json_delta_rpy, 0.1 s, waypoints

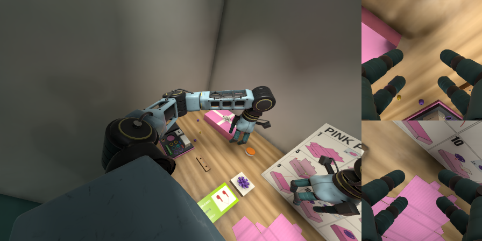R 478 -55 116, 0 0 -100, 65 -76 0, 36, tips 19 -26 131, 19 26 131, -19 26 131, -19 -26 131. L 488 234 98, -6 5 -100, -70 -71 1, 41, tips 18 28 131, 19 -29 131, -19 -28 131, -19 28 131. Base. Head 60 46. Camera 95 71 564, 35 60 -72, 86 -51 0

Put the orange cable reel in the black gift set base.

{"right": {"grip": 0.32, "thumb": {"thumb_x": 0.0, "thumb_y": 0.6, "thumb_z": -0.5}, "index": {"index_x": 0.0, "index_y": -0.7, "index_z": -0.1}, "middle": {"middle_x": 0.0, "middle_y": -0.8, "middle_z": -0.1}, "ring": {"ring_x": 0.0, "ring_y": 0.1, "ring_z": -0.1}}, "left": {"position": {"x": 53.8, "y": -66.3, "z": -30.0}, "rotation": {"roll": -2.7, "pitch": -3.2, "yaw": 12.4}, "thumb": {"thumb_x": 0.0, "thumb_y": 0.3, "thumb_z": -0.1}, "index": {"index_x": 0.0, "index_y": 0.3, "index_z": 0.0}, "middle": {"middle_x": 0.0, "middle_y": -0.6, "middle_z": 0.1}, "ring": {"ring_x": 0.0, "ring_y": 0.5, "ring_z": 0.0}}, "base": {"forward": 0.1, "left": -0.2, "turn_left": -0.1}, "head": {"pan": -0.1, "tilt": 0.0}}
